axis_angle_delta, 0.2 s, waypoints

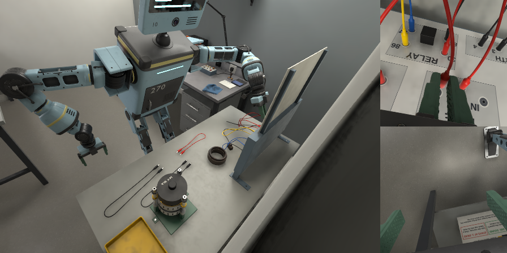R 30 -448 717, -1 2 -100, 0 100 2, 110. L 580 323 1000, 58 -1 -82, 0 100 -1, 11. Base. Camera 813 -547 1563, -50 56 -66, 69 72 9

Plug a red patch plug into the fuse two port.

right position: 0.0 0.0 0.0
left position: 1.4 -0.1 0.0; rotation: 0.27 0.76 -0.59 0.1; gripper: 0.0
base: 0.0 0.0 0.0
